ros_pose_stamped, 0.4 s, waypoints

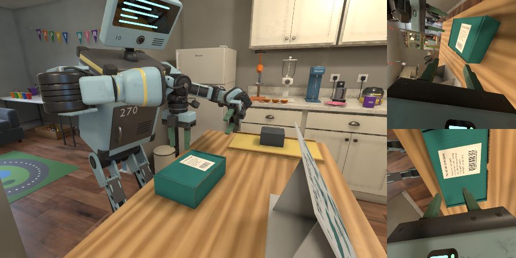R 454 -98 1008, 0 0 -100, 99 12 0, 51. L 515 137 1032, 10 -92 -37, -5 36 -93, 59. Base. Camera 892 -591 1274, -58 76 -30, 80 60 -1
right_pose: {position: {x: 0.4535, y: -0.0978, z: 1.0079}, orientation: {x: -0.662, y: -0.749, z: -0.003, w: 0.001}}
right_gripper: {position: 0.0507}
left_pose: {position: {x: 0.5154, y: 0.1369, z: 1.0320}, orientation: {x: -0.050, y: 0.825, z: -0.562, w: 0.027}}
left_gripper: {position: 0.0593}
base: {forward: 0.0000, left: 0.0000, turn_left: 0.000}

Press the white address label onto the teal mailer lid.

right_pose: {position: {x: 0.4544, y: -0.1994, z: 1.0396}, orientation: {x: -0.662, y: -0.749, z: -0.001, w: 0.001}}
right_gripper: {position: 0.0601}
left_pose: {position: {x: 0.5157, y: 0.1369, z: 1.0321}, orientation: {x: -0.050, y: 0.825, z: -0.562, w: 0.027}}
base: {forward: 0.0000, left: 0.0002, turn_left: 0.000}
